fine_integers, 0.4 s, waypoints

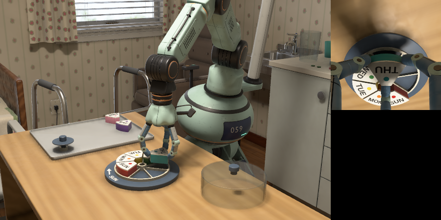R 270 -509 68, -1 -1 -100, 65 -76 1, 61, tips 0 -37 146, 32 19 146, -35 20 147. Base. Camera 1269 -1109 556, -81 50 -30, 52 85 0
26971,-50854,6808,29359,10911,-168,6066,0,-3664,14620,3237,1927,14635,-3539,2007,14661,0,0,0

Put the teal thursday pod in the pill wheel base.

26996,-50880,4914,29340,10908,-173,4594,0,-3234,14533,2750,1882,14535,-2765,1505,14487,-13,22,-3
